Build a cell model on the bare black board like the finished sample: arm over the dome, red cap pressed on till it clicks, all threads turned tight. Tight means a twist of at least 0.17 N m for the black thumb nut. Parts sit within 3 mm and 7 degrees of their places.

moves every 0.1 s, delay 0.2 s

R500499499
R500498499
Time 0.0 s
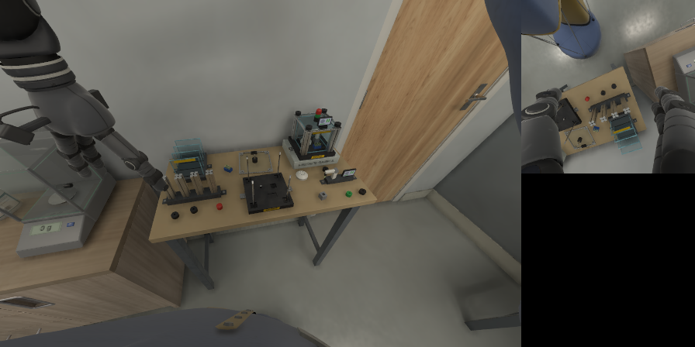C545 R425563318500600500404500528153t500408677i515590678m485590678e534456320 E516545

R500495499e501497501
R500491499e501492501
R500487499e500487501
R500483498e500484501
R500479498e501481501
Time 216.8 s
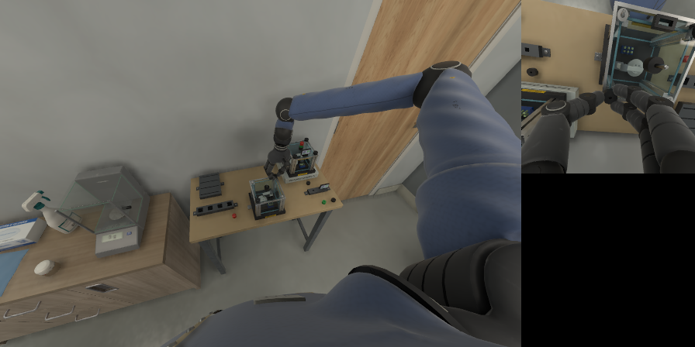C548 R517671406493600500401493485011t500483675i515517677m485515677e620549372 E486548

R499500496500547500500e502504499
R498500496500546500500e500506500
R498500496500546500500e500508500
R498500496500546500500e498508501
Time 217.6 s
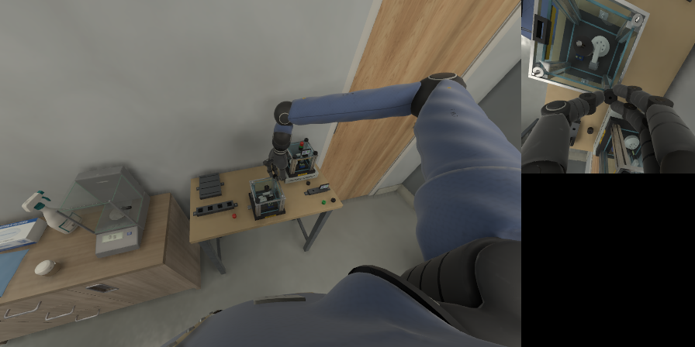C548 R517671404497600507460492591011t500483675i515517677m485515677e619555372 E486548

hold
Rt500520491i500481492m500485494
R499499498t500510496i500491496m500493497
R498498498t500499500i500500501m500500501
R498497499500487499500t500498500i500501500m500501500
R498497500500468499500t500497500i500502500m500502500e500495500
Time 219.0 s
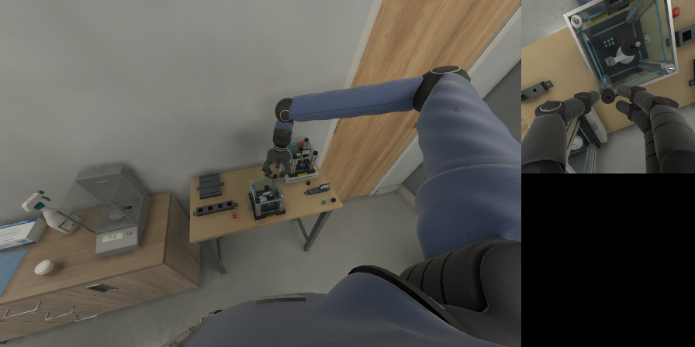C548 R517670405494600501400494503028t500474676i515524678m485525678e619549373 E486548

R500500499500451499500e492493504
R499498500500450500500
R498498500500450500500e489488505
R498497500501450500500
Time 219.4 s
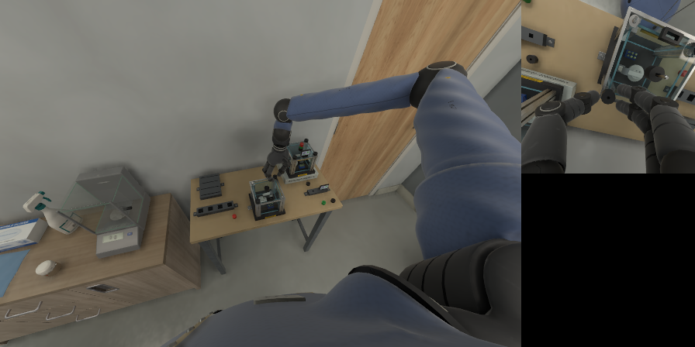C548 R517670405495600497423495436028t500474676i515524678m485525678e615545375 E486548

R498499499501450499500
R498498499500450499500
R498498499500451500500e485488505
R498499498500450500500
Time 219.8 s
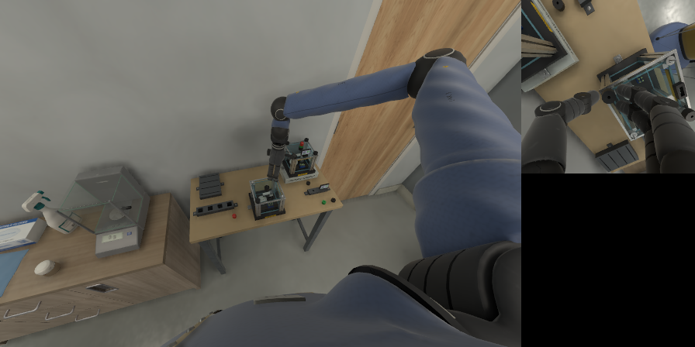C548 R516670406499600496486496401028t500474676i515524678m485525678e610540377 E486548

R498498498500449499500
R499498498500448499500e487489504
R499498498500448500500
R499498498500448500500e490488502
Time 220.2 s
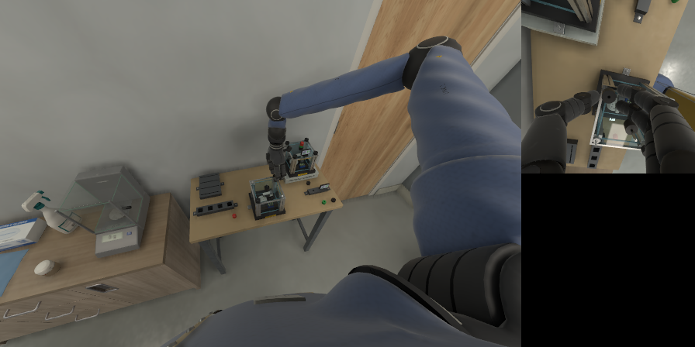C548 R516670405503600496557495418028t500474676i515524678m485525678e604534379 E486548

R499498497500448500500
R498498498501448500500e491487501
R499499497500449500500
R500498498500449500500
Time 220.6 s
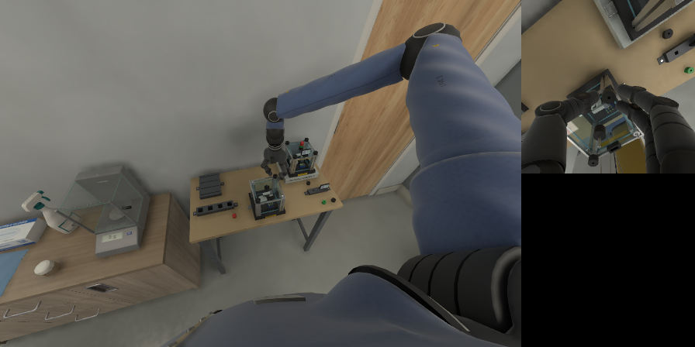C548 R516670405505600500598495480028t500474676i515524678m485525678e600528379 E486548

R500499497500450500500e497490499
R500498497501451500500
R500498498500450500500
R500499498500455499500e500491498
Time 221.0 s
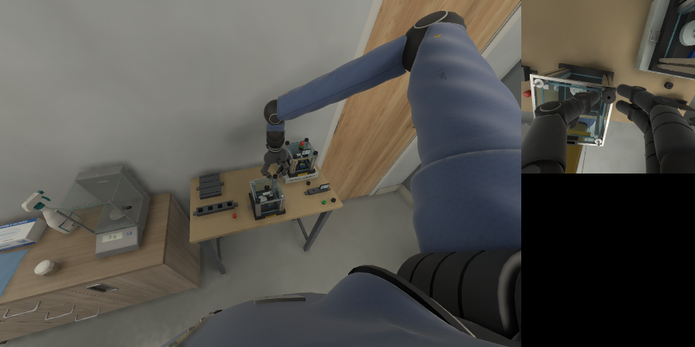C548 R516670405504600504585494552028t500474676i515524678m485525678e599523379 E486548

R500498498500472500500
R499498498500490500500
hold
R499499499
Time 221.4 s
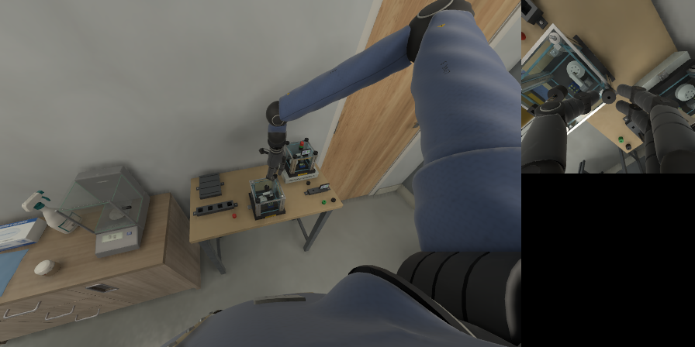C548 R516670405502600506548494587028t500474676i515524678m485525678e599519378 E486548

hold
Rt500501500
R499499498t500509500i500491500m500492500
R499501498t500503499i500498500m500498500e504511501
R499501498t500512496i500491497m500491497e505513501
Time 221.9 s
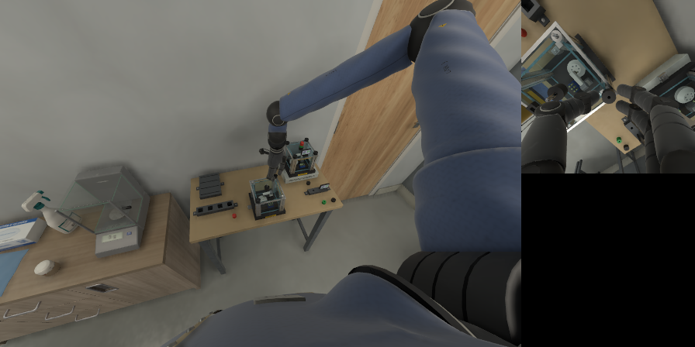C548 R516670405502600506548494587024t500476677i515522678m485523678e599520378 E486548

R500500498500502500500t500499500i500495500m500496500
Rt500497501i500501501
R499498499500503500500t500504499i500497499m500499500
R498499499500514500500t500515494i500490495m500491496
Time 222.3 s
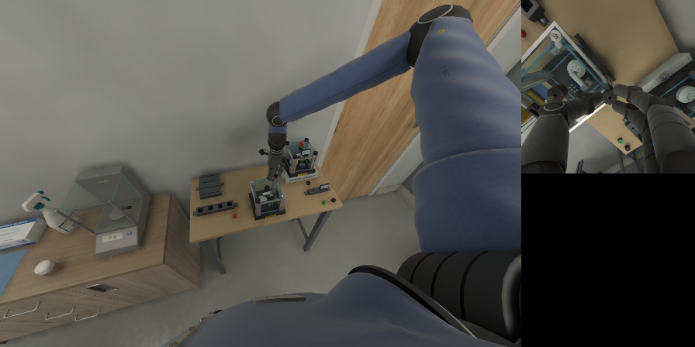C548 R516671404502600506550494586017t500479676i515518678m485518678e600522378 E486548

R498499499501532500500t500519493i500487495m500488495
R498499500501545500500t500518492i500487495m500487495e501511502
R498498500500550500500t500520491i500485494m500485494
R498498501500550500500t500522490i500483493m500483493
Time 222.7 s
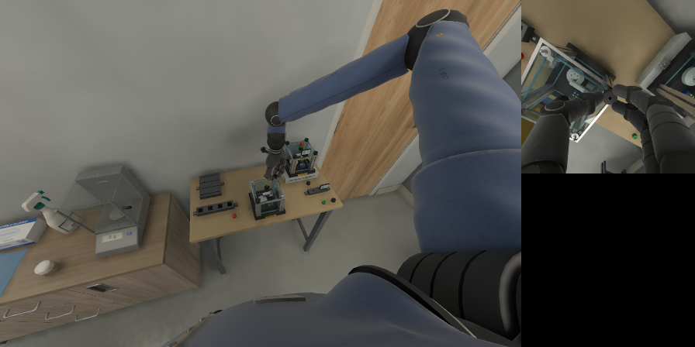C548 R516671405504600505580494560012t500482675i515517677m485517677e600525379 E486548

R498498501500551500500t500522489
R499498501500551500500t500523489i500481492m500481492e504513501
R499498501500551500500
R499498500501552500500
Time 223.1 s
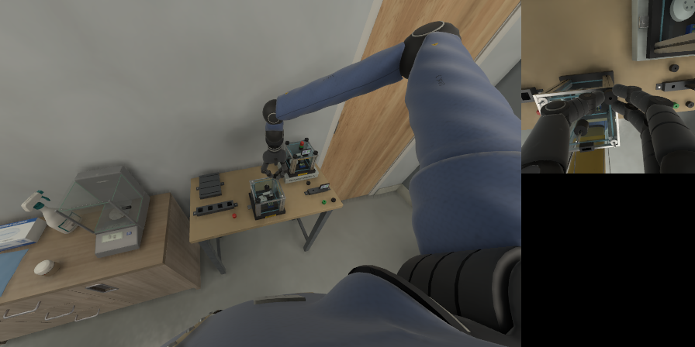C548 R515671405505600500599495490012t500483675i515516677m485517677e601531379 E486548

R500498500501553500500e510514498
R500498500500553500500
R500498500500553500500
R500498500500551500500e514515496
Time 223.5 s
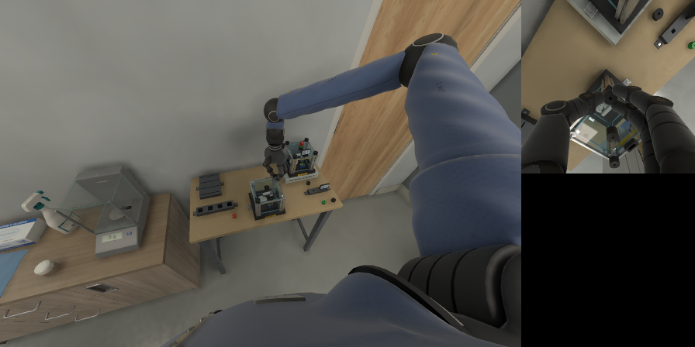C548 R516671406503600497564495424011t500483675i515516677m485517677e605536379 E486548

R500498500501550500500
R500498499501551500500e515512495
R500498499500551501500
R500498499500550501500
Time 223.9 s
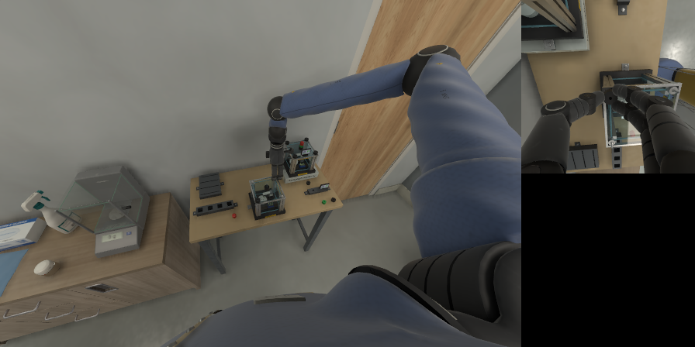C548 R516670406500600496495496400011t500483675i515516677m485517677e610542377 E486548

R500498498500550500500e514514494
R500498498500549500500
R499498498500549500500e511511495
R499498498501549500500
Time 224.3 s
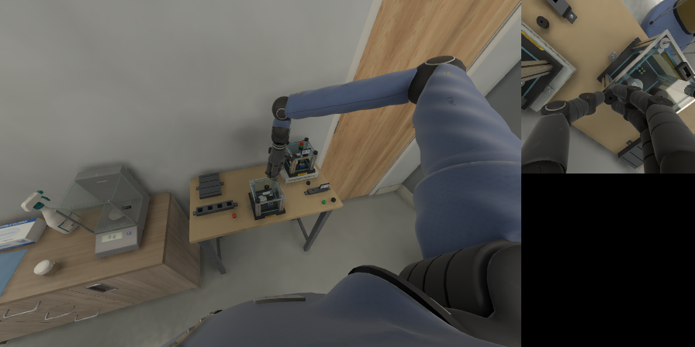C548 R517669406496600497430495429011t500483675i515516677m485517677e616546374 E486548

R499498498501548500500e509510496
R499498498500548501500
R499498498500548501500e506509497
R498498498500549500500
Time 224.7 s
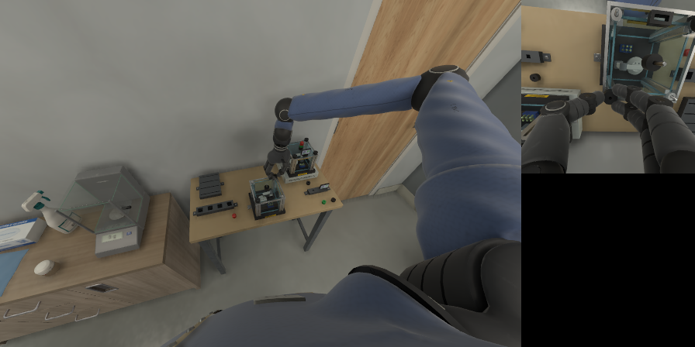C548 R517670405494600500400494492011t500483675i515516677m485516677e619551373 E486548

R498498498501548500500
R498498498501547500500e502506499
R498498498501546500500
R497498498500546500500
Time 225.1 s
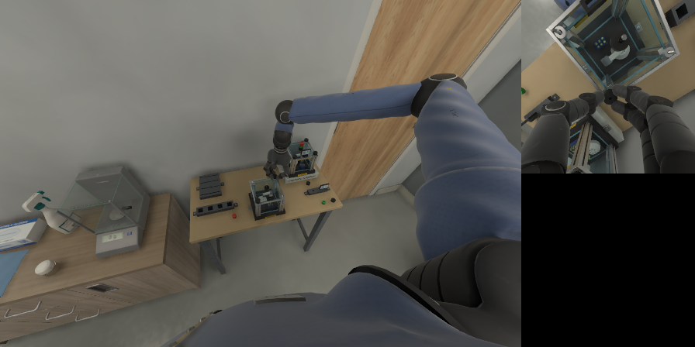C548 R517671405495600504419493558011t500482675i515516677m485516677e620554372 E486548

R497498499500538500500
R498498499500521500500
hold
hold
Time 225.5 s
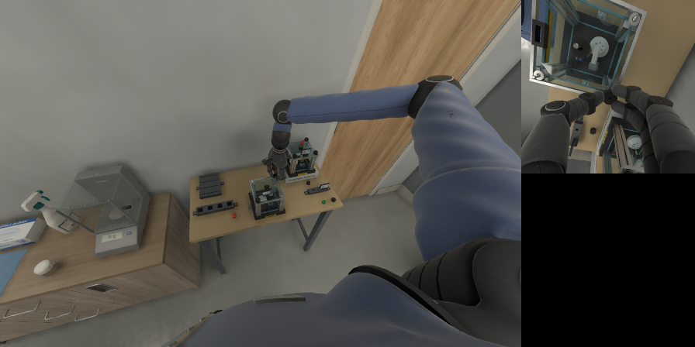C548 R517670404497600506458494591011t500482675i515516677m485516677e619556373 E486548

R499497499501499500500t500519491i500486494m500485494e500494500
R499496499501496500500t500508497i500494498m500494498e499485501
R499496500500483500500t500499500i500501500m500501500e499481501
R499495501500469500500t500498500i500502500m500502500e502487500
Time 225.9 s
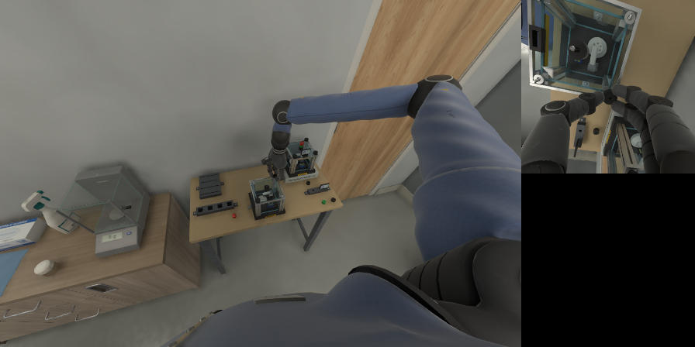C548 R517671404497600506457493590012t500482675i515516677m485517677e618554373 E486548

R499496501500459500500t500498500i500503500m500503500
R500498500500455500500t500499499i500504500m500504500e504494498
R500499500500453500500i500503500
R499498500500453500500t500499499e500494500
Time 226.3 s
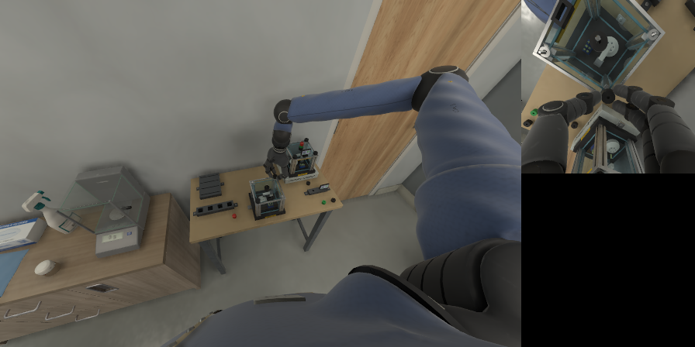C548 R517670405495600504417493555020t500478676i515519677m485520677e619549373 E486548

R499498500500452499500
R499499499500452499500e494491503
R499499499500452500500i500501500
R499497500500452500500e493491503
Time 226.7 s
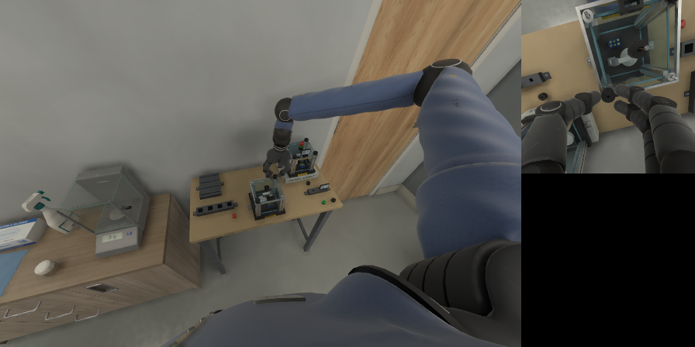C548 R517670405494600500401494488022t500477675i515521677m485521677e617546374 E486548

R499498500500451500500t500499501i500502500m500502500
R499499499500452500500i500502501m500502501e491490504
R499499499500453500500t500498501i500502501m500502501e490496504
R498498500501453499500i500502501
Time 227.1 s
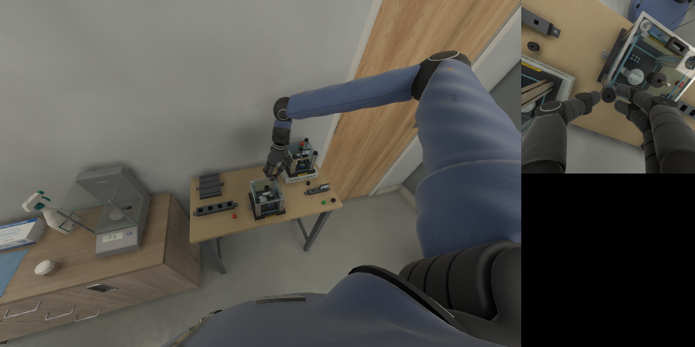C548 R517670406496600497433494426025t500476676i515522677m485523677e614542375 E486548

R498498499501452499500m500501500
R498498499500451500500
R498498498500450500500e488490504
R498498499500450499500
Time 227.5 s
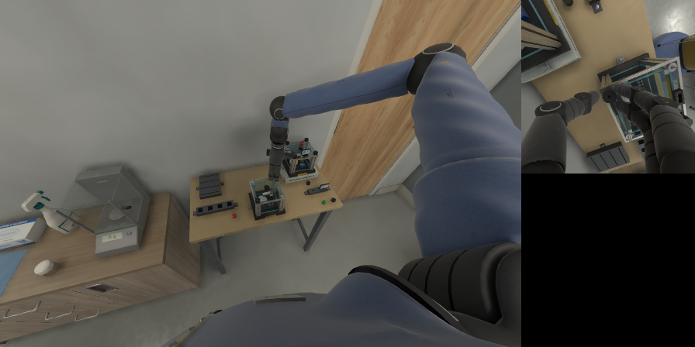C548 R516670406499600495497495400027t500475676i515524678m485524678e609539377 E486548

R498498498500449499500e485487505
R498498498500448500500
R498499497500447500500e488488503
R500499497500448499500
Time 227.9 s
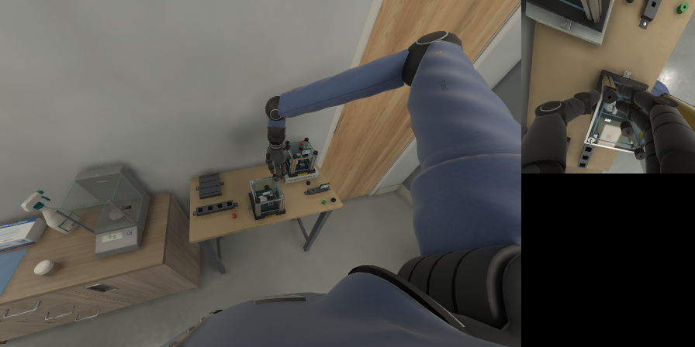C548 R516670406503600497566495425027t500475676i515524678m485524678e604533379 E486548

R499497499501447500500e491486501
R499498498500448500500
R500498497500449500500
R500499497500450500500e496489499
